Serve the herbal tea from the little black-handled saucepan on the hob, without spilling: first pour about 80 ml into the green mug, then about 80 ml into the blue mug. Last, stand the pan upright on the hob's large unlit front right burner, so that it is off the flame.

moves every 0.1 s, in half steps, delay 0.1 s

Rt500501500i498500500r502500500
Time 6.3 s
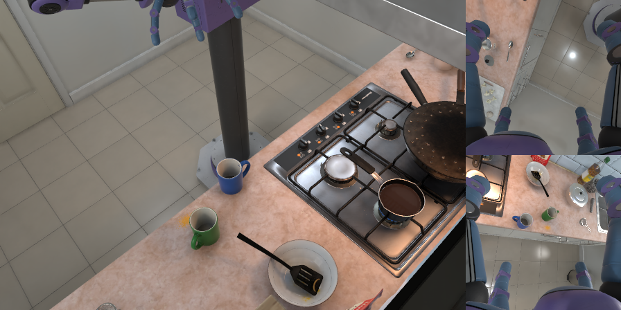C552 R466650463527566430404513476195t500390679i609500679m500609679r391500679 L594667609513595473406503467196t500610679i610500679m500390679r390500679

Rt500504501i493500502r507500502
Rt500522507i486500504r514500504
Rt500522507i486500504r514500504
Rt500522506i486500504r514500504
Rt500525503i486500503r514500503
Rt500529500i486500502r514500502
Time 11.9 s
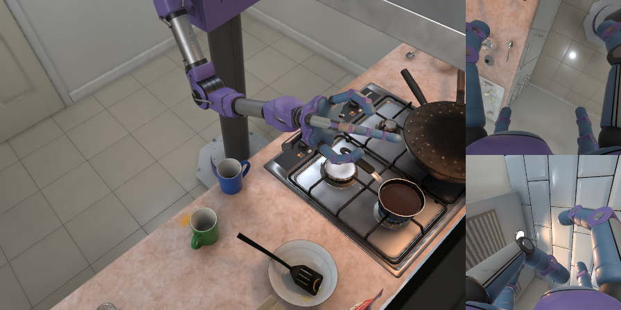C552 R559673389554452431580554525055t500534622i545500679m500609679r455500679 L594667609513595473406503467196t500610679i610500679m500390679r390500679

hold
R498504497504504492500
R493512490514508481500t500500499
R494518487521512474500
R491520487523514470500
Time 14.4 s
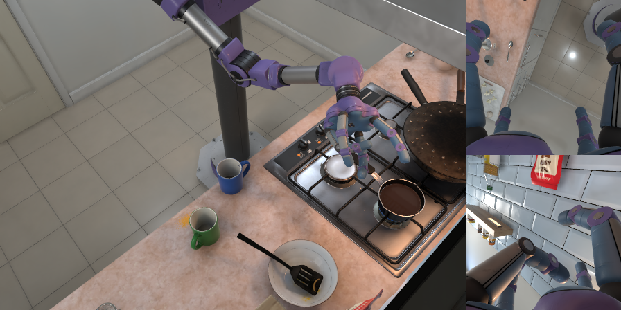C552 R560701386497529404584449482055t500535622i545500679m500609679r455500679 L594667609513595473406503467196t500610679i610500679m500390679r390500679

R523526520535502481500
R524528522535500481500t500500502
R526526524535498481500t500500501
R526530528535498481500
R527532530535498481500
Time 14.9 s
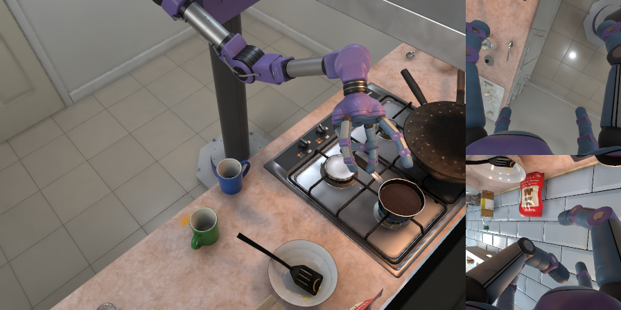C552 R567709392504556417575443465055t500535623i545500679m500609679r455500679 L594667609513595473406503467196t500610679i610500679m500390679r390500679

R527534533537496483500
R525534534537496483500
R523536535537496483500
R524538537537496483500t500500501
R523538538535494484500
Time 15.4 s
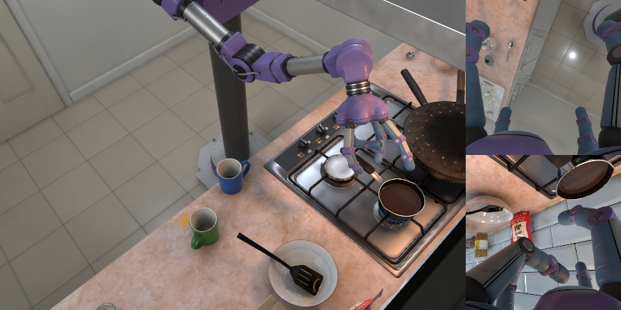C552 R574719402517577438567445450055t500535622i545500679m500609679r455500679 L594667609513595473406503467196t500610679i610500679m500390679r390500679

R520540537535494484500t500500499
R516540538535494484500
R512534533532496486500
R508526526525496491500
R506516516516498494500
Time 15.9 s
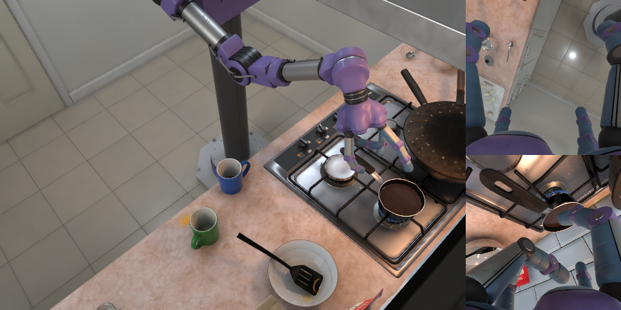C552 R579729412530588463562453438055t500535622i545500679m500609679r455500679 L594667609513595473406503467196t500610679i610500679m500390679r390500679

Rt500500502
Rt500500501
R500500500t500499500
hold
R500502500
R502510499503498501500
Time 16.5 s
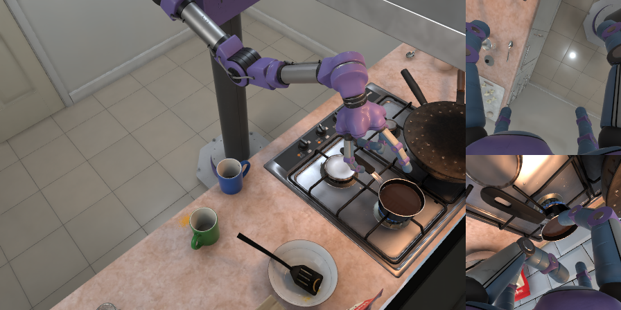C552 R580730414531589467562455436056t500534622i545500679m500609679r455500679 L594667609513595473406503467196t500610679i610500679m500390679r390500679

R503522501505500504500
R503536498508500509500t500501501
R504548499512500511500
R502554499508500509500t500500499
R500550500503500505500t500500499
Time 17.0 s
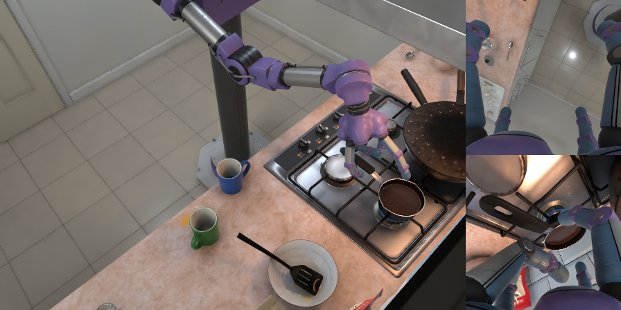C552 R581739414526593474565463433055t500535623i545500679m500609679r455500679 L594667609513595473406503467196t500610679i610500679m500390679r390500679

R501540502
R500526500
R500514500
Rt500500501
hold
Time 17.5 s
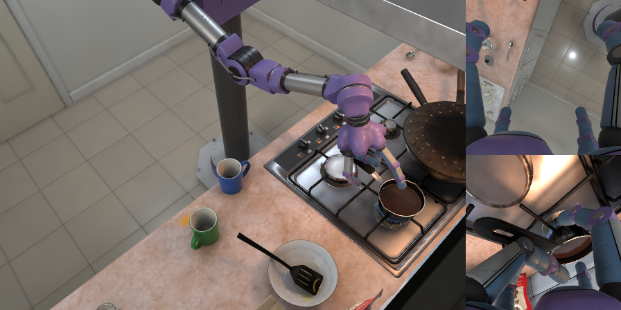C552 R580747414525593474565464433055t500535622i545500679m500609679r455500679 L594667609513595473406503467196t500610679i610500679m500390679r390500679

Rt500500499
Rt500500499i498500500m500498500r502500500
Ri494500501m500493502r506500501
Rm500489503
Ri494500501m500489503r506500501
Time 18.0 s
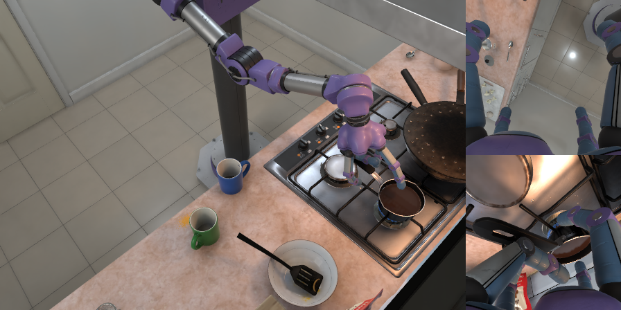C552 R580747414525593474565464433049t500535622i541500680m500604680r459500680 L594667609513595473406503467196t500610679i610500679m500390679r390500679

Rt500500501i492500499m500491502r508500499
Ri491500499m500493501r509500499
Rt500499500i491500498m500495500r509500498
Rt500500499i491500498m500495500r509500498
Ri491500497m500495500r509500497
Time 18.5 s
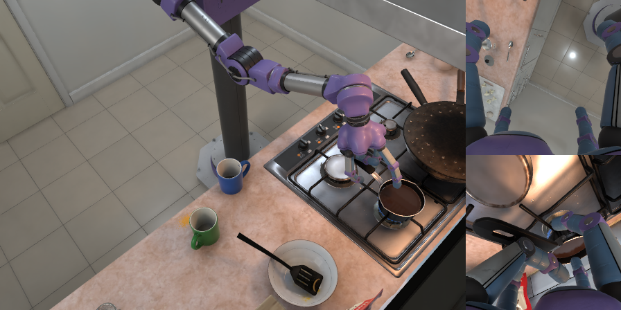C552 R580747414525593474565464433039t500534622i531500679m500593682r469500679 L594667609513595473406503467196t500610679i610500679m500390679r390500679

Ri491500497m500495500r509500497
Ri491500497m500495500r509500497
Rt500500501i491500497m500495499r509500497
Ri491500497m500496499r509500497
Ri491500497m500496499r509500497
